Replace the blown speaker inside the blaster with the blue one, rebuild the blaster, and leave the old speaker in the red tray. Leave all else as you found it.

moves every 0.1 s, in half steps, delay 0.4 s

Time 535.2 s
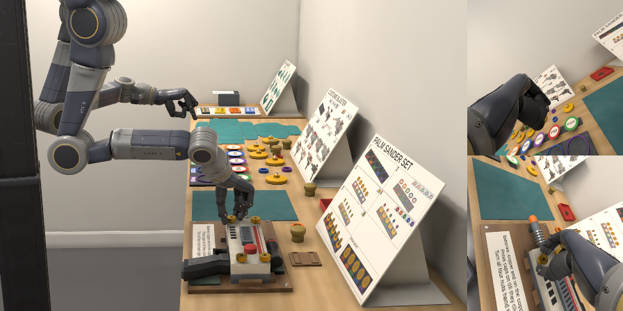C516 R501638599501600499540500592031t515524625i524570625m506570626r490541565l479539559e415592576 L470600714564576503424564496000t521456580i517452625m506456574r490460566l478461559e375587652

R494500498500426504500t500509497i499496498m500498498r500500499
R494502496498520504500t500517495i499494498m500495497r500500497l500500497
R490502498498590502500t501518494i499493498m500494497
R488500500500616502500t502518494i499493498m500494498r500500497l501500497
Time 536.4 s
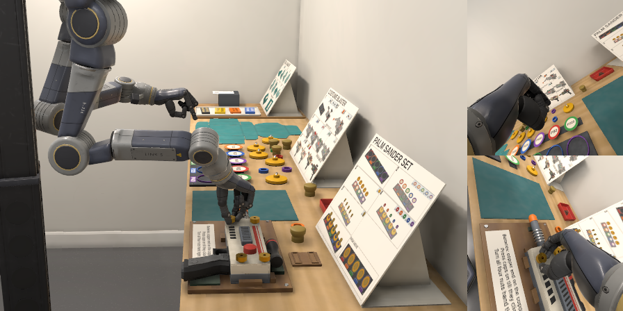C516 R501639597499600500586501552014t511532623i524563624m506559623r490541559l479541553e405590579 L470599714564576503424564497000t521456580i517452625m506456574r490460566l478461559e375587652

R496502510500594500500i498492498r500501499l500501499e496472590
R498502512500596500500
R500502512500604500500
R502502510500614498500t508512497i499492498r500501499
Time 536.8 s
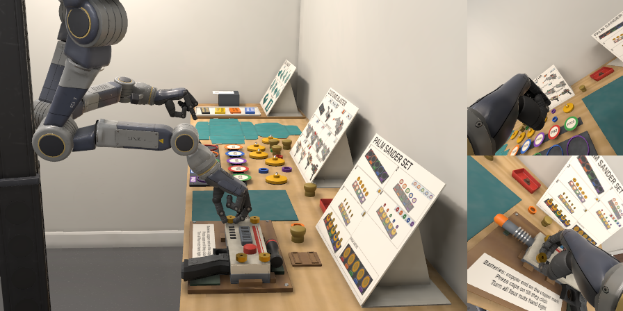C516 R500639597499600499600501492014t512532623i524563625m505559623r490541557l478542552e397584592 L470599714564576503424565497000t521456580i517452625m506456574r490460566l478461559e375587651

R504502508500620498500t503505499i500497499m500499500r500501500
R506500508500610498500t499499500i501500500m500501500r500499500
R508500506498530498500t499498500i500502500m500502500
R504500502500438500500t500496500i500503500m500503500r500499500e448518458
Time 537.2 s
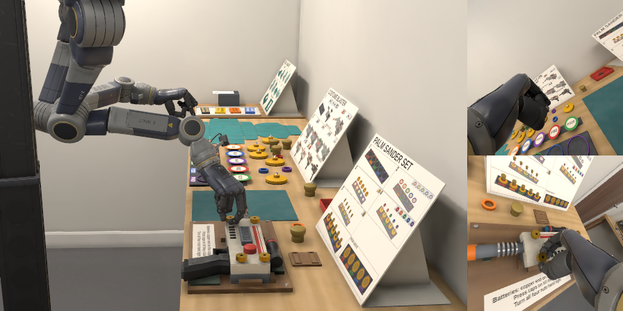C516 R499639598499600500556501417015t513532623i523564625m505559623r490543556l478542551e404577613 L470599714565576503424565496000t521456580i517452625m506456574r490460566l478461559e375587651

R498500500502394500500t500496500i499504500m500503500
R498500500502386500500i500503500
R500498500500390500500t500498500i500502500
R504500502500398500500m500500499
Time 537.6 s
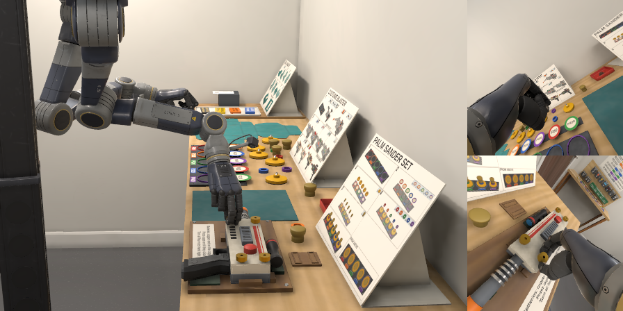C516 R500639598499600500547500412020t513530623i523567625m505563623r490541556l478542551e409575619 L471600714564577503424564496000t521456580i517452625m506456574r490460566l478461559e375587652

R504500502502404500500i500499500
R502498502502408500500i500498500
R498498502502408500500
R498498500500406500500t500499500r500500501l500499501
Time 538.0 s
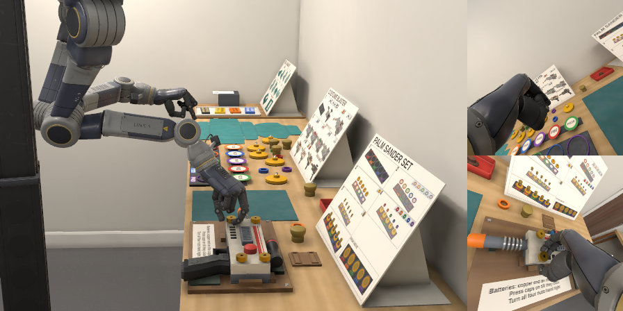C516 R500639598499600499598501483026t513527623i523570625m505565623r490541556l478542551e397582597 L470600714564576503424565496000t521456580i517452625m506456574r490460566l478461559e375587652

R498498500500404500500t501498500i500501500m501502501r500499504l500498503
R498500500502398502500t502498501m501503502l501498505
R498502502502390502500t502498501m501504502r500499507l501499503
R496502502502382502500t502503501i500497501m501498502r500500507l501499506
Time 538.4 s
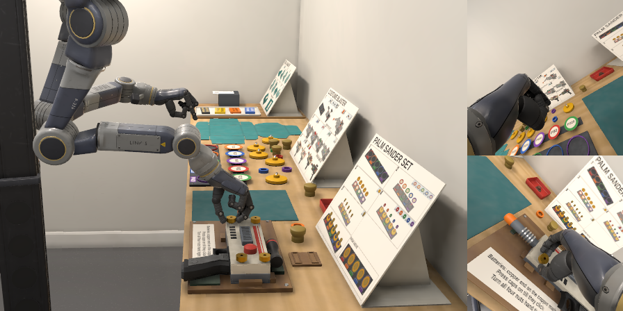C516 R501639598500600499586501550025t512527623i523568625m505565623r490541557l478542551e401588581 L470600714564576503424565496000t521456580i517452625m506456574r490460566l478461559e375587652

R496500500500380502500t501505500i500496500m500497501
R496500498500380502500i500496500m500496500
R494500498500380504500t500503500i500499500m500500499e614490466
R494500498500400504500t500508498i500497499m500498499r500500499l500500499
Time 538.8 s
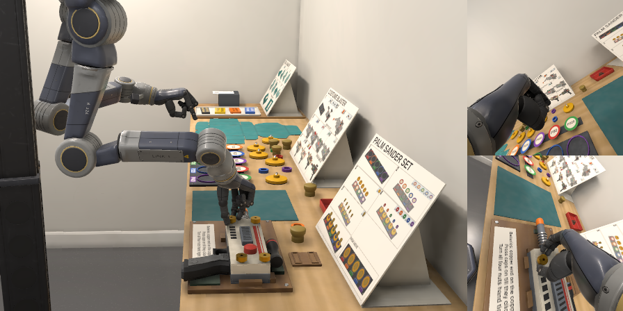C516 R501639599501600500531500595029t514525624i523569625m506568625r490540564l479540556e420593574 L470600714564576503424564496000t521456580i517452625m506456574r490460566l478461559e375587652

R494502494498446504500t501516496i500494498m500495498r500500497l500500497
Rt501520493i499491497m499492497l501500497
Rt501518494r500500497
Rt502518495i499491498m500495499r500500497l501501498
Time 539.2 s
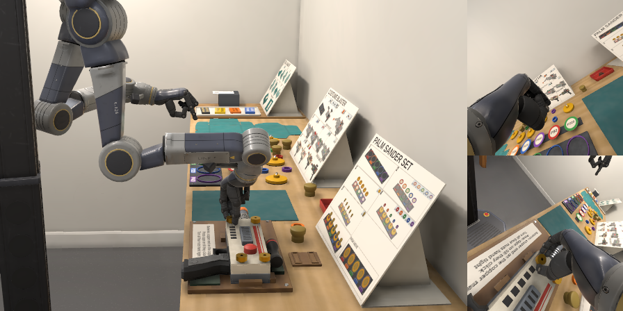C516 R501638599501600501446500584021t516529624i523564625m506564624r490541566l479539559e443592568 L470600714564577503424564496000t521456580i517452625m506456574r490460566l478461559e375587651

R492500500500518500500t502517495l500500498
R494500502500564500500r500500497l500500498
R494500502498604502500r500500497l500500498
R494500500500618502500t504518494l500501498
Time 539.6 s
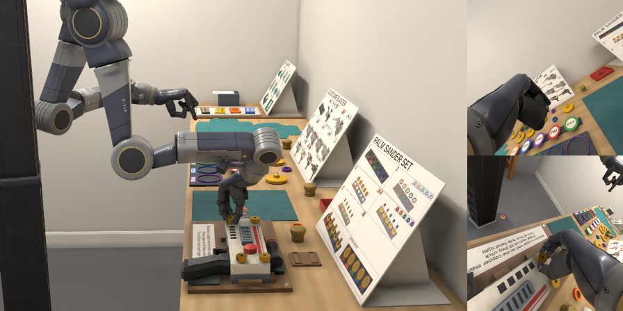C516 R501639598500600500443500582016t515531624i524564625m506560623r490540563l479540556e445591568 L470600714564576503424564496000t521456580i517452625m506456574r490460566l478461559e375587651

R494500502500620500500r500501497l500501498
R494500502500622500500t506517495i498493498m500497499l500501498
R494500504500618500500t506516495i498494498
R494500504500610500500r499501498l500501499e406474536
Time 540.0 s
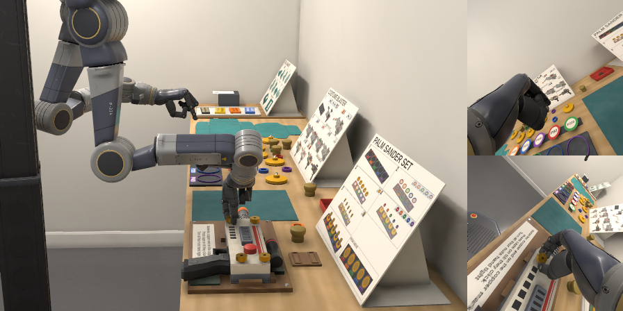C516 R501639598500600500504500600015t513531624i524562625m506559624r490540559l479540553e428593572 L470600713564576503424564497000t521456580i517452625m506456574r490460566l478461559e375587651

R494500504500604500500t506515495i499494498m500498498l500501499
R496500506500600500500r499501499e444472550
R496500506500594500500t506516495i499492498m499496498r500501499
R496500506500592498500t507517494i498491497
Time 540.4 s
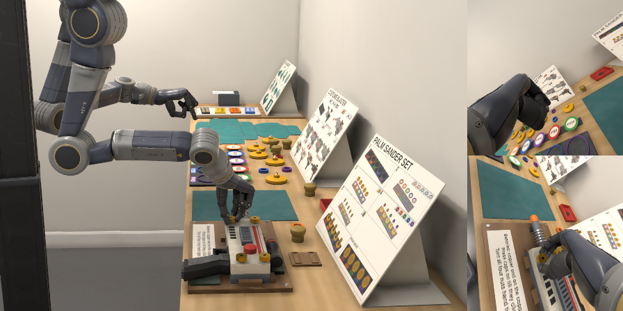C516 R501639597499600500584501554015t513531624i523563625m506560624r490542557l478542551e406590579 L470600714564576503424564496000t521456580i517452625m506456574r490460566l478461559e375587652

R498500508500594498500t507519494i498490497m500494498e492470590
R498500508500598498500r500501500
R500500508500604500500
R500502508500610500500t506516495
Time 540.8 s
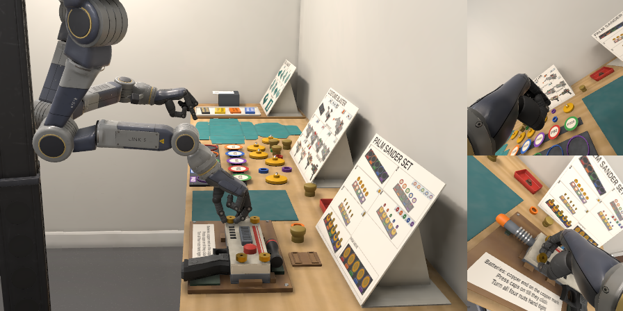C516 R500639597499600500600501495015t514532624i524563625m506560623r490542556l478542551e397584591 L470600714564576503424564496000t521456580i517452625m506456574r490460566l478461559e375587651

R502500506500614498500t502507498i499495499m500497499
R504500506500616498500t499499500i499500500m499500500r500499500
R506498504500550498500t499498500i500501500m500502500
R504500502500454498500t500497500i500502500m500503500
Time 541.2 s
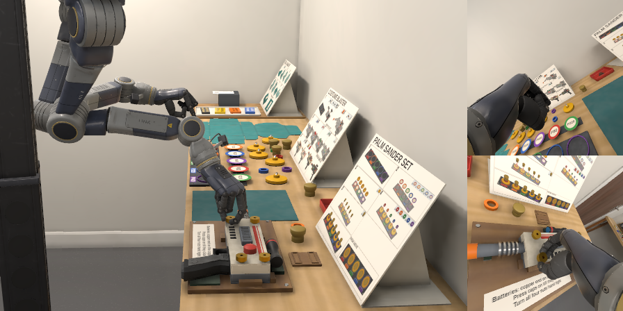C516 R499639598499600500560501420015t515532624i523564625m506560623r490543556l478542551e404577613 L470600714564576503424565496000t521456580i517452625m506456574r490460566l478461559e375587651

R500500500502398500500t501496500i500503500m500503500e416530426
R498500500502386500500t501495500i500504499m500505500r500499502l500499501
R500500502502390498500i501504500m500506501r500498506l501498505
R502500502500398500500t500497501i501503500m501506502l500498504
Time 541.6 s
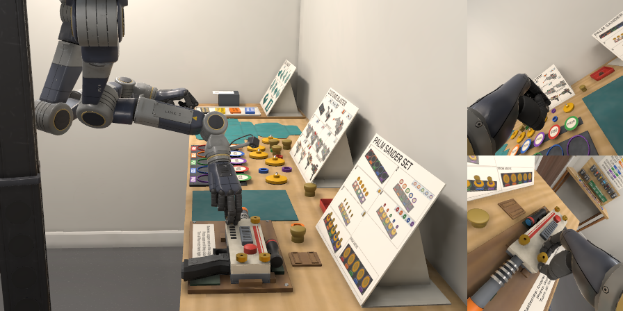C516 R500639598499600500553500415021t514530624i523567625m506564624r490542556l478542551e410575619 L470600714564577503424564496000t521456580i517452625m506456574r490460566l478461559e375587651

R504498500500404500500l501498504
R502498500502406500500i501500500m500501500r500500502l500499504
R500498500502408500500t500499500i500499500m500499500r500500502l501499504
R498500498500408500500r500500502l500500503e534524448
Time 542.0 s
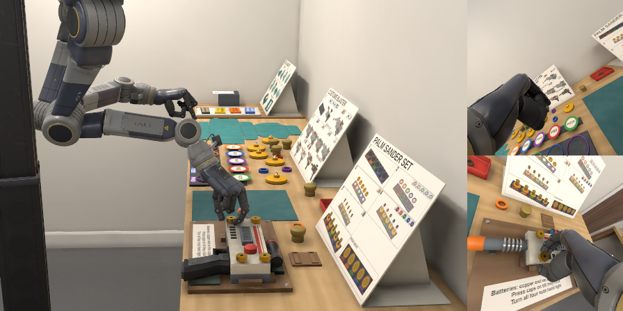C516 R500639598499600500595501470030t515525624i523571625m506570625r490540561l478540555e397582599 L470600714565576503424565496000t521456580i517452625m506456574r490460566l478461559e375587652

R498498500500404500500r500500502
R498498502502398502500r500500502
R498500502502390502500r500500502
R498502500502384502500t500505500i500496500m500495500
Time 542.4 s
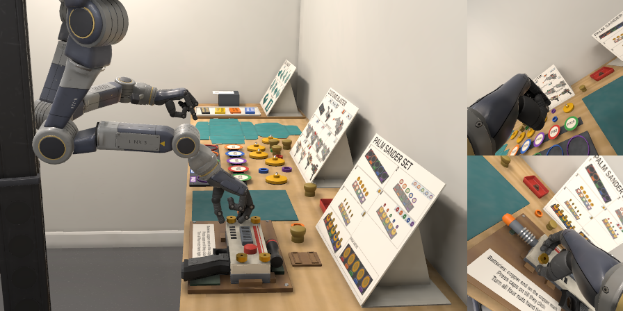C516 R500639598500600499588501547032t515524624i524570625m506570625r490540564l479539559e401588582 L470600714564576503424565496000t521456580i517452625m506456574r490460566l478461559e375587652

R496502500502382502500
R496500500500380502500t500505500i500495500m500495500
R494500498500380502500t500500499i500495500m500496500
R494500498500404504500t500502499i500501500m500499500e590488472
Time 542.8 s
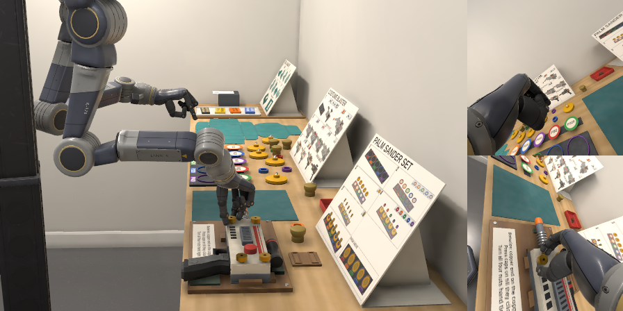C516 R501639599501600499535500594030t515524624i524570625m506569625r490540566l478539559e419593575 L470600714564576503424564496000t521456580i517452625m506456574r490460566l478461559e375587652

R494500498498490504500t501507499i500499500m500498499r500500499
R494502496498576502500t501514497i499496499m500495498r500500497l501500498
R492502498500614500500t502520494i499491497m500492496
R490500498500620500500t503519494r500500497l501501497
